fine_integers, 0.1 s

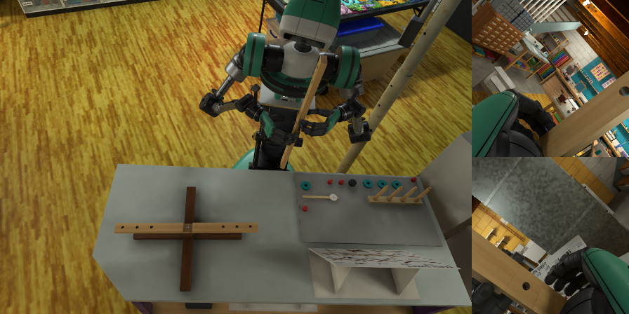R 441 -12 1251, 0 100 -4, 100 0 -2, 48, tips 15 15 124, 21 79 126, 4 79 125, -12 79 122, -27 81 109. L 442 3 1320, 0 -100 0, -100 0 0, 29, tips 16 -26 124, 20 -71 126, 4 -70 125, -12 -61 120, -28 -66 109. Base. Camera 1213 -192 2077, -59 -2 -80, -13 99 8
44067,-1156,125123,-12504,-12231,-11770,4833,1531,1527,12423,2093,7868,12554,421,7853,12516,-1230,7950,12174,-2730,8145,10948,44155,349,132041,12142,-12076,12067,2924,1577,-2624,12380,2023,-7060,12551,396,-7036,12537,-1228,-6060,11991,-2789,-6621,10940,0,0,0

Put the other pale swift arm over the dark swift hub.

43825,-1213,125101,-12636,-11938,-11664,3904,1530,2001,12422,2093,7404,12553,420,7403,12516,-1231,7488,12173,-2729,7763,10948,44131,349,132093,12137,-12073,12070,1447,1984,-6824,10380,2035,-4256,11532,458,-5290,11881,-1227,-5778,11913,-2782,-6608,10938,3,13,0
